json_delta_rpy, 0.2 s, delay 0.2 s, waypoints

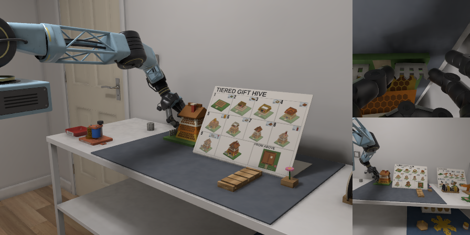R 970 102 55, 13 -53 -84, 99 3 14, 48, tips 0 -36 176, 30 56 178, 0 35 179, -30 -25 119. Camera -246 -942 443, 73 65 -22, 66 -75 -2

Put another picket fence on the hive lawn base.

{"arm": {"position": {"x": -0.2, "y": -1.5, "z": -0.6}, "rotation": {"roll": 2.2, "pitch": 0.1, "yaw": 0.0}, "grip": 0.23, "thumb": {"thumb_x": 0.0, "thumb_y": 3.4, "thumb_z": -0.8}, "index": {"index_x": 0.0, "index_y": 0.3, "index_z": 0.0}, "middle": {"middle_x": 0.0, "middle_y": -6.4, "middle_z": -1.2}, "ring": {"ring_x": 0.0, "ring_y": -0.1, "ring_z": 0.7}}}
